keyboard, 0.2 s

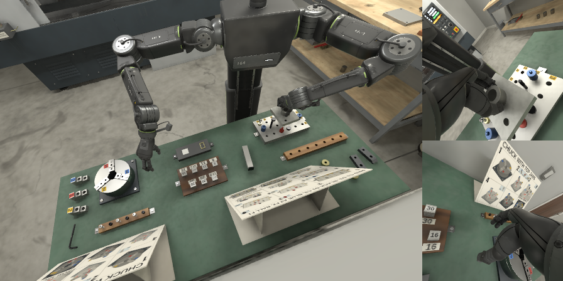R -289 664 362, 0 100 0, -28 0 -96, 65, tips 13 0 104, 20 78 105, 5 78 105, -8 34 56, -18 33 50. L 295 688 613, 0 100 0, 2 0 -100, 32, tips 13 -17 104, 20 -61 105, 5 -61 105, -9 -36 47, -18 -35 42. Base. Camera 815, -7 83 56, 100 8 0

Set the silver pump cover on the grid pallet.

L> f13 w1 x15
